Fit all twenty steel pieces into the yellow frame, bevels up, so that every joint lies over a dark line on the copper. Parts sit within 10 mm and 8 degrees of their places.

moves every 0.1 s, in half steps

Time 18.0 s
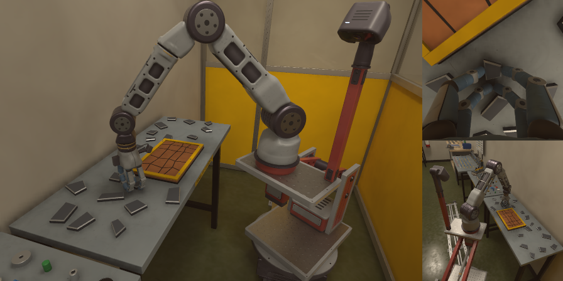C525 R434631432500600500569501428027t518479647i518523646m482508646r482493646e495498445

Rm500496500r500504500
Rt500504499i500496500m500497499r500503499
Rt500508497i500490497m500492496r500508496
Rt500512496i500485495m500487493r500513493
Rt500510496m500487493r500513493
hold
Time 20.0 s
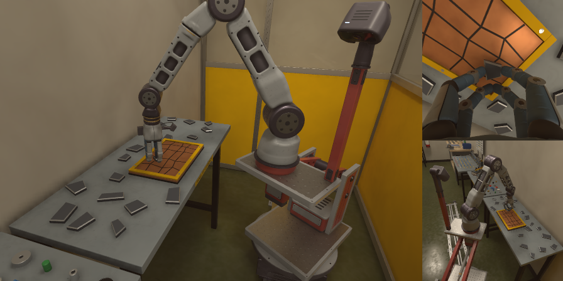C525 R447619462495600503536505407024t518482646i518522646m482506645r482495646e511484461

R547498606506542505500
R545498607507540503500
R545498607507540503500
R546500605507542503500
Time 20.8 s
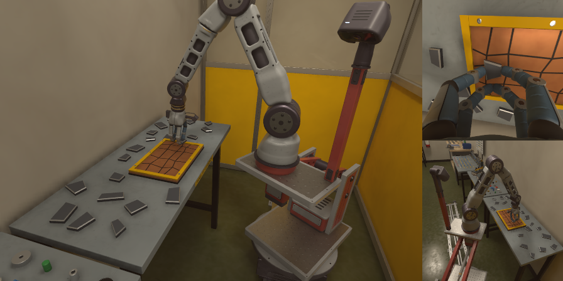C525 R467619507495599515475513404024t518482646i518522646m482506645r482495646e521480478

R528500561504524499500
R516502537504514499500
R506508520
R502512506502502499500
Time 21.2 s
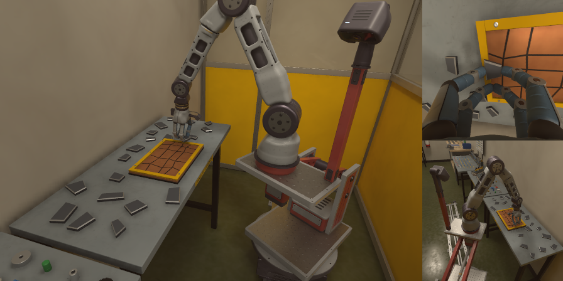C525 R470620514496599517467515407024t518482646i518522646m482506645r482495646e522480482

R501514502
R499514498
R499514498
hold
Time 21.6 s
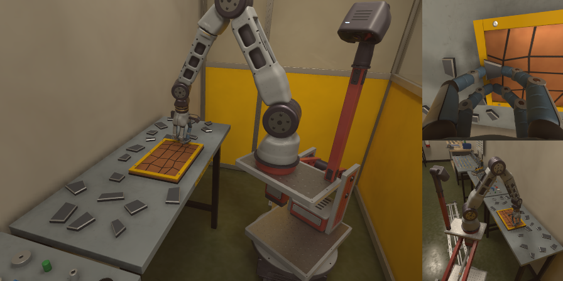C525 R470622514497598517467515407024t518482646i518522646m482506645r482495646e519482483

R500504500
hold
hold
hold
R499506498
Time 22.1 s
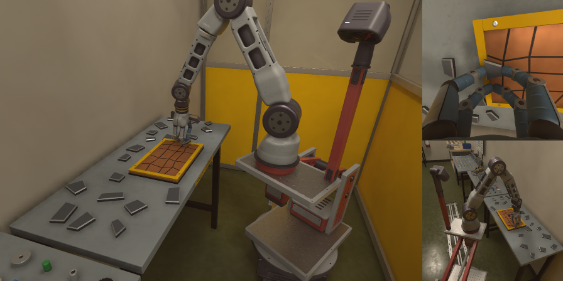C525 R470623514497598517467515407024t518482646i518522646m482506645r482495646e519482483

R498510497501500497500
R498514497
R499514498
R500512500
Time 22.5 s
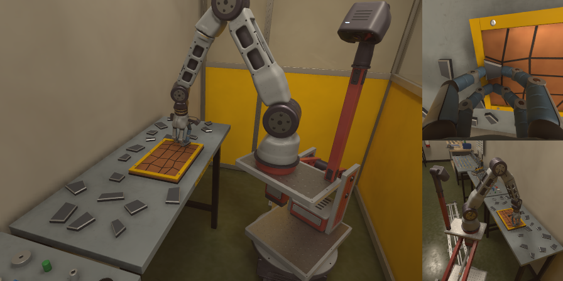C525 R470626514498598517467516407024t518482646i518522646m482506645r482495646e516484483

hold
R500502500
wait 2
Rt500507498i500489497m500490496r500510495
Rt500502499i500496499m500497498r500503498
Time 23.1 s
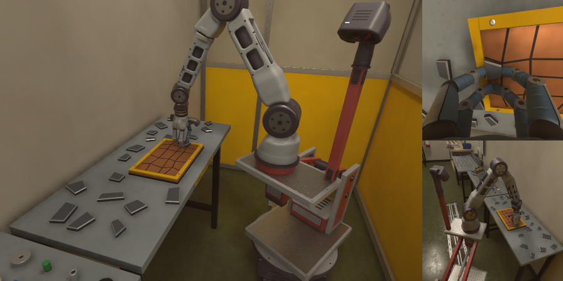C525 R470626514498598517467516407024t518482646i518522645m482506645r482495646e516484484

Rt500499500i500501500m500501500r500499500
hold
Rm500501500r500499500
Rt500500499i500502500
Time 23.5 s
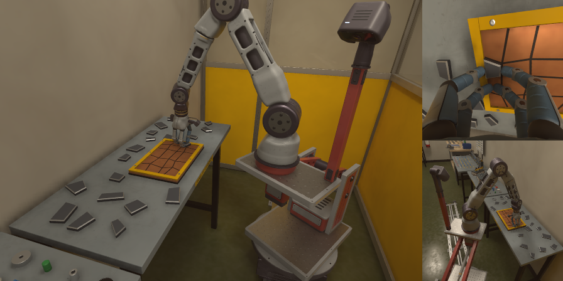C525 R470626514498598517467516407026t518480646i518522645m482508646r482493646e516484484

Rt500497500i500504501m500503500r500497500
Rt500493500i500509501m500508500r500492500
Ri500511501m500512500r500488500
Rt500497501i500513502m500514501r500486501
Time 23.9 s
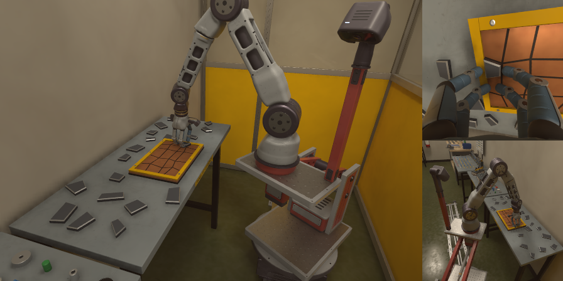C525 R470626514498598517467516407033t518475646i518524645m482512646r482489646e516484484

Rt500500501i500512502
Rt500502501i500511502
Rt500502500i500512502r500497500
hold
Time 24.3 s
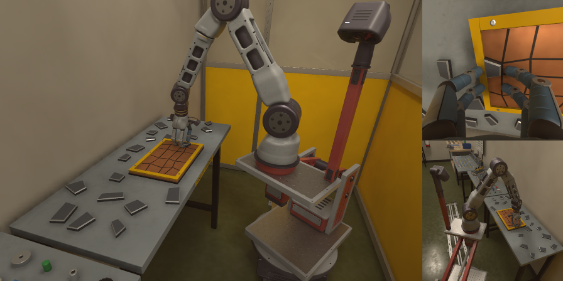C525 R470626514498599517467515407038t518475647i518530646m482524647r482476647e516484484

Ri500512502
Rt500498500i500514502m500503500r500497500
R500496500i500515502
R500486500t500498500i500516502
R503476508500502500500t500495500i500516500m500505500r500495500
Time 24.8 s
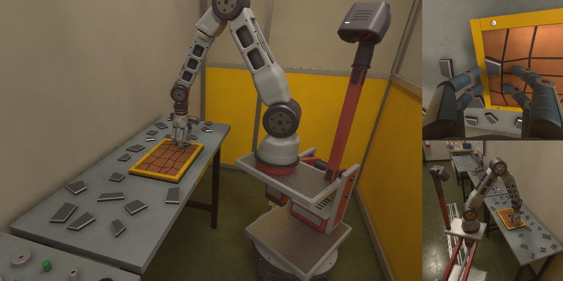C525 R470625514498599517467515407052t518474647i518542648m482526647r482474647e517483483

R506468523498506501500t500494500i500504499m500506500r500494500
R519472555496516501500i500495499
R530482586496526501500i500491500
R538490610494532499500i500491500
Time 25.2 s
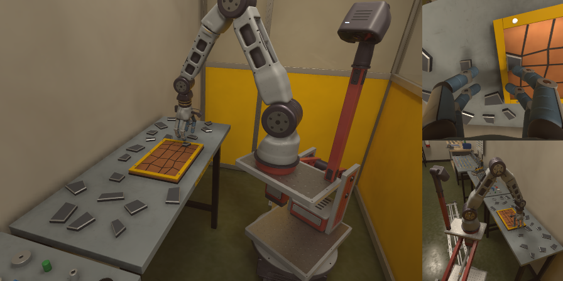C525 R474619526500599514455513412057t518468647i518541647m482532647r482468647e522481487

R542496620494534499500i500494500
R542500627493536500500i500495500
R543500626494536502500i500496500
R543500626494536502500i500496500
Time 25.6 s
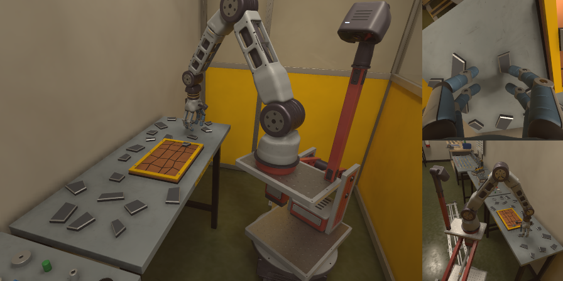C525 R483619552502600508434508425051t518468647i518535647m482532647r482468647e525485501

R545500625494536502500
R543502626494536502500
R544502623494536502500
R542510620495534503500
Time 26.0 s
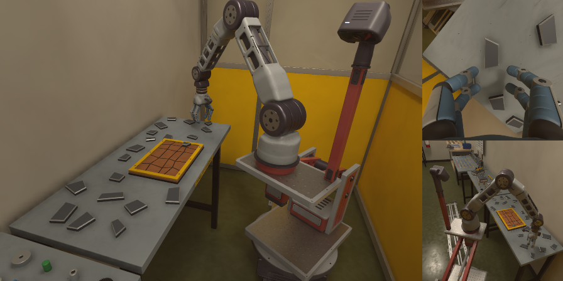C525 R492619577502600502417503444049t518468647i518533647m482532647r482468647e529491516

R540520614495532503500
R533526594497526502500
R525524571498520501500
R514520541501514502500
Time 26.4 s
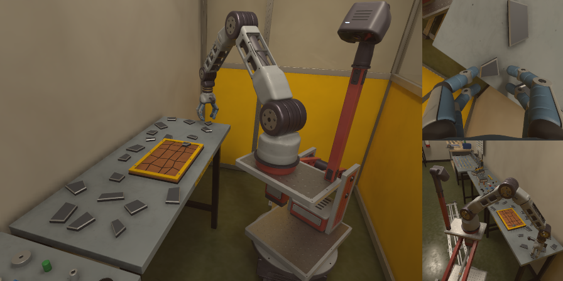C525 R498624594500600499409500459049t518468647i518533647m482532647r482468647e531500530

R508518521
R502514506500502500500
R501512502500500500500
R500508500
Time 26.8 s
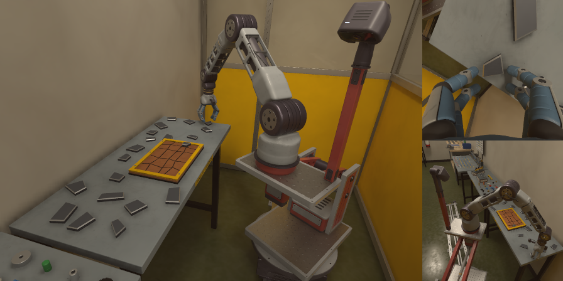C525 R499627596500600500408500461049t518468647i518533647m482532647r482468647e531503532

R500506500
hold
hold
hold
R499510498
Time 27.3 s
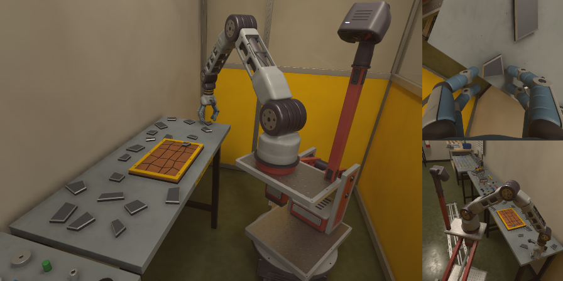C525 R499627596500600500408500461049t518468647i518533647m482532647r482468647e531503533

R496520498
R496524498499502498500
R498520501
R500512500500500500500
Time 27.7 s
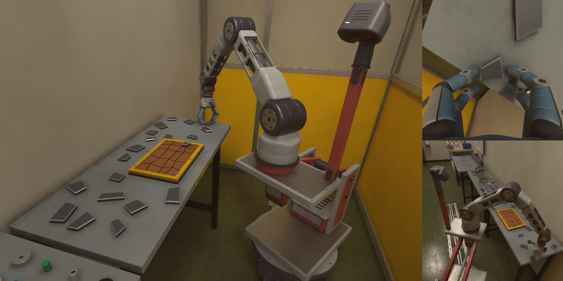C525 R498631596500600499408500462049t518468647i518533646m482532646r482468647e530505534

hold
Rt500504500i500496500m500497500r500504500
Rt500507500i500493500m500493500r500507500
Rt500511500i500490500m500490500r500510500
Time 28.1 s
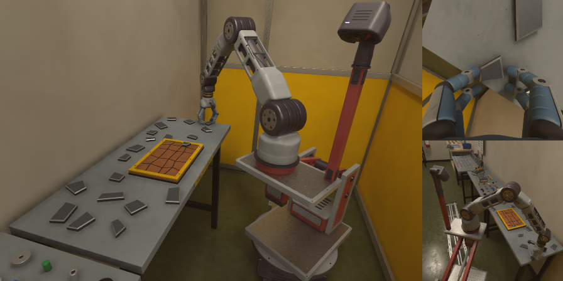C525 R498631596500600499408500462043t518472647i518530646m482529646r482472647e530505534

Rt500512500i500488500m500488500r500511500
R500508500t500499500i500488500m500489500r500512500
Rt500503499i500496499m500499500r500503499
Rt500507497i500490497m500496498r500509496
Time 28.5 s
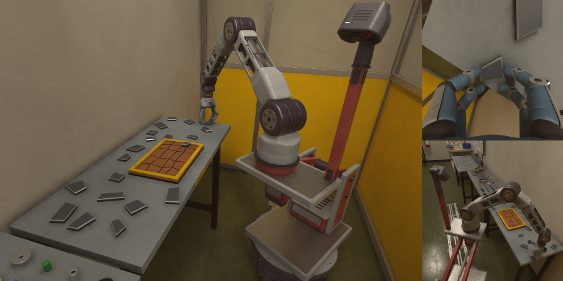C525 R498631596500600499408500461037t518473647i518527647m482519646r482477648e530505534

Rt500514495i500486495m500491495r500515493
Rt500514496i500484495m500489495r500516494
hold
Ri500483496m500497499r500514495
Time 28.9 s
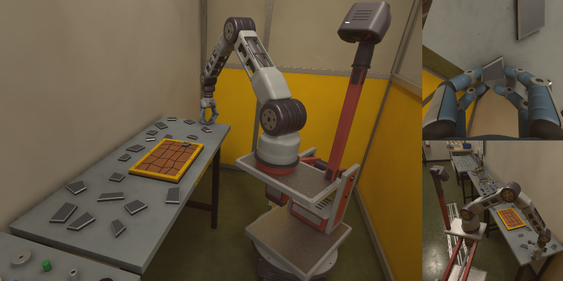C525 R499631596500600499408500462035t519476646i518527646m482510642r482478646e530506534

hold
hold
R499494496
R499480496
